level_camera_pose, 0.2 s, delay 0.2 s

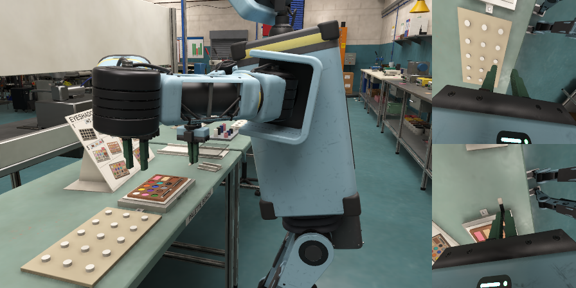R -84 377 1180, 0 100 1, 93 0 -38, 6. L -198 266 790, 0 100 0, 95 0 -31, 30. Base. Camera 467, 0 26 97, 100 0 0
R479594545500600501593500462006 L450567448500600500595500469030 B500500500

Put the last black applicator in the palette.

R468599524500600500595500470006 L450567447500600500595500469030
